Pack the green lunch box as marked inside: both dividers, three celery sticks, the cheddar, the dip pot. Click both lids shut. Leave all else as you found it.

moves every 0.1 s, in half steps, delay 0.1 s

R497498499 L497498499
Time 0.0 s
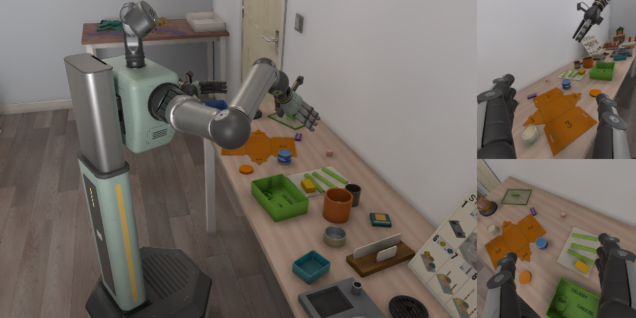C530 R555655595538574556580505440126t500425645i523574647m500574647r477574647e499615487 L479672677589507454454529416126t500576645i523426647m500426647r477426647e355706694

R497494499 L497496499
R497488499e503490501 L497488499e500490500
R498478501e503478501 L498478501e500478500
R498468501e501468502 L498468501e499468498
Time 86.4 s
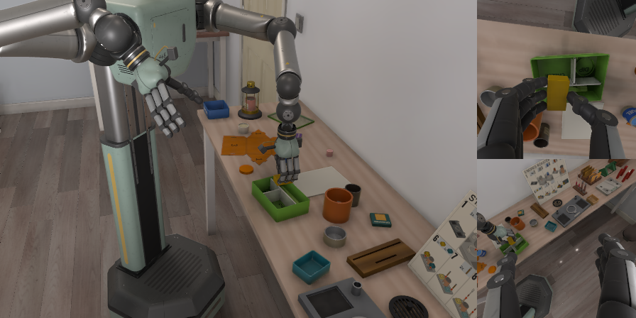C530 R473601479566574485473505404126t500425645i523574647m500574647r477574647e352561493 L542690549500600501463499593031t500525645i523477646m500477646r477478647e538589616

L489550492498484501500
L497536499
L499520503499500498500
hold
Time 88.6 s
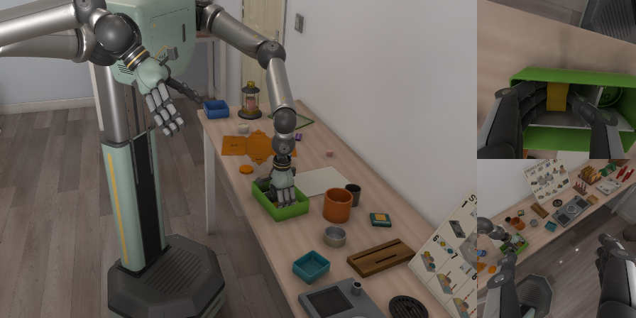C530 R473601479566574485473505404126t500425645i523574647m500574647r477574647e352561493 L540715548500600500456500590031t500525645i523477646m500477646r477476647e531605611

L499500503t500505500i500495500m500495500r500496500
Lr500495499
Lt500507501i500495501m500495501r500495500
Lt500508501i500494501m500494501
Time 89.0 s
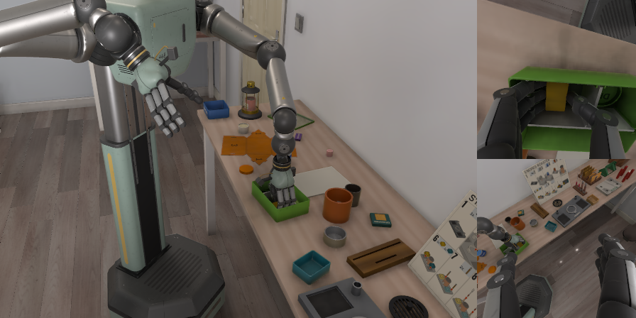C530 R473601479566574485473505404126t500425645i523574647m500574647r477574647e352561493 L540715548500600500456500590032t500524644i523475646m500475646r477475646e531605611

Lr500495501
L499494503t500509500r500495500
L499480503t500510501i500495500m500495500r500494500e504484495
L499462503
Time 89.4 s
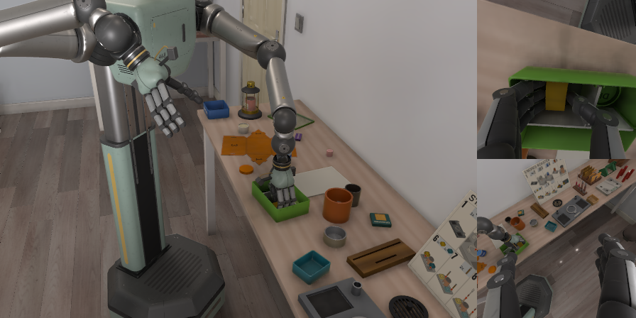C530 R473601479566574485473505404126t500425645i523574647m500574647r477574647e352561493 L540715548500600500456500590035t500526644i523473647m500473647r477474646e531605611

L500448504t500505501i500499500m500499500
L500446504t500498500i500502500m500502500r500502500
L499458503t500496500i500503500m500503500
L499474503t500495500r500504501
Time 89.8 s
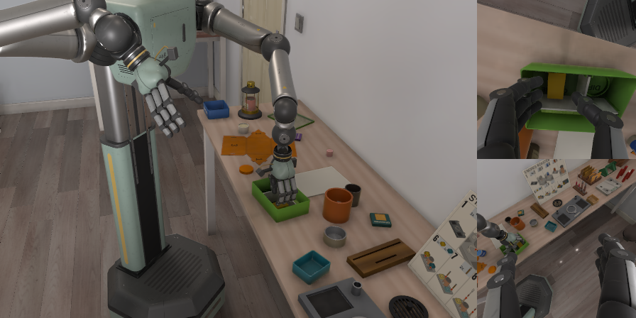C530 R473601479566574485473505404126t500425645i523574647m500574647r477574647e352561493 L540704548500600500456500590045t500533645i523471647m500471647r477470646e535598614

hold
L499496503r500501500
hold
hold
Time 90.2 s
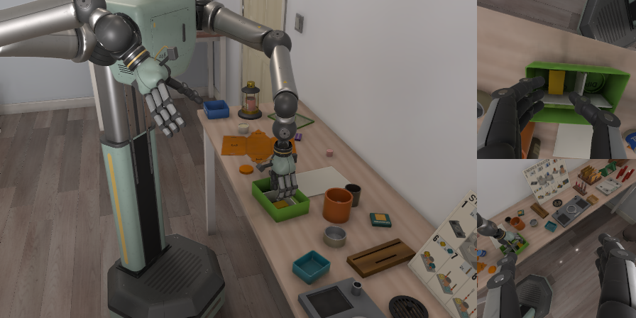C530 R473601479566574485473505404126t500425645i523574647m500574647r477574647e352561493 L540702548500600500456500590039t500529645i523473647m500472647r477473647e536597614

Lt500502501i500496501m500498501r500496501
Lt500514504i500483502m500487503r500483503
Lt500526504i500457500m500470503r500457501
Lt500538501i500434485m500460500r500434485
Lt500535497i500443481m500465496r500443481
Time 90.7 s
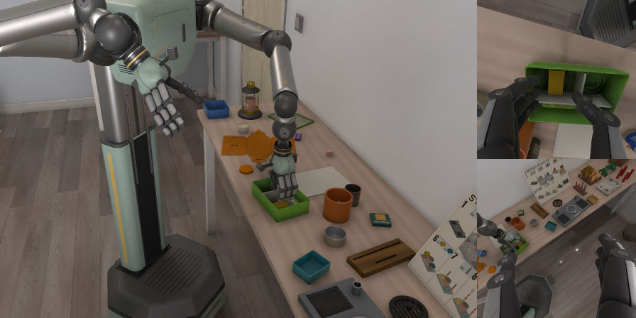C530 R473601479566574485473505404126t500425645i523574647m500574647r477574647e352561493 L540702548500600500456500590072t500544649i523446650m500454651r477446651e536597614

Lm500479496
Lt500515496i500485490r500485489
Lt500509497r500494495
Lt500505498i500497498
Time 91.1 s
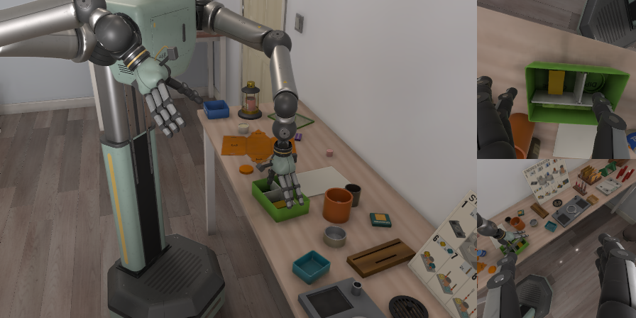C530 R473601479566574485473505404126t500425645i523574647m500574647r477574647e352561493 L540702548500600500456500590126t500571647i523401632m500427647r477401632e536597614

L500488504t500498499i500499499m500503500
L499472507t500493500m500507500
L496456522500498500500t500490500m500510500
L490450546t500489500m500511500
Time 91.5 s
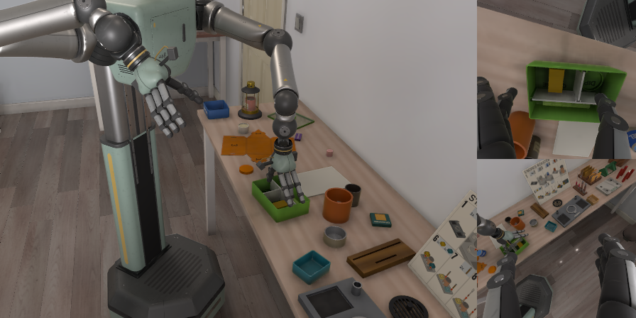C530 R473601479566574485473505404126t500425645i523574647m500574647r477574647e352561493 L540698549500600500456500590121t500570645i523399630m500431647r477397629e538594617

L486458573500496500500t500491499m500511499e538470564
L481478593t500492499m500511499
L481492605500496500500t500494500m500510500
L480500603501494502500t500494500m500510500
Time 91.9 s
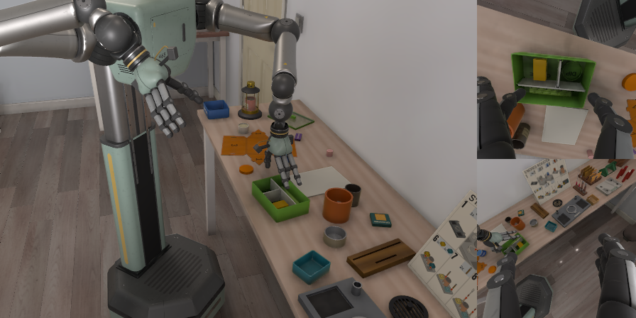C530 R473601479566574485473505404126t500425645i523574647m500574647r477574647e352561493 L537691565501600500454501589097t500560645i523399631m500445646r477397629e547590635

L480500603t500494500m500511500
L479500602500496500500t500492500m500505500e517498588
L480500603500496500500t500491500m500505500e512492588
L480498603500496500500t500491500m500503500
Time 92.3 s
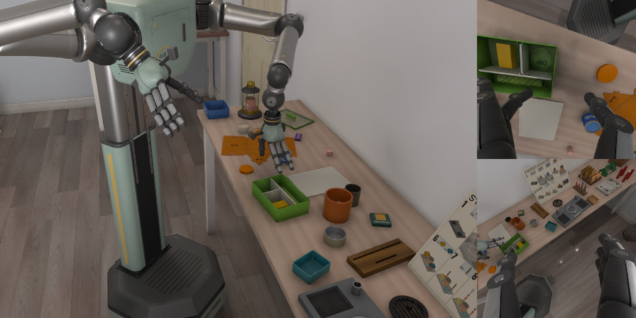C530 R473601479566574485473505404126t500425645i523574647m500574647r477574647e352561493 L533692585501600499451501587082t500554645i523399631m500455646r477397629e550590650

L478498604500496500500t500494500m500501500
L480500603501496502500t500496500i500499499m500513499r500501501
L480500603501494502500t500503500i500498498m500501500r500501500
L480500603500494500500t500500499
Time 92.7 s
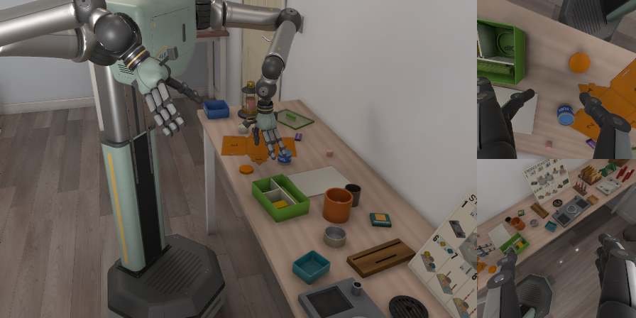C530 R473601479566574485473505404126t500425645i523574647m500574647r477574647e352561493 L528691610501600499448501585068t500547645i523400631m500461646r477398629e549589676

L480500603500496500500t500497500r500499499
L480500603500496500500i500497497m500498500r500498498e466492604
L480498603500496500500e456488602
L480498603500496500500r500496496
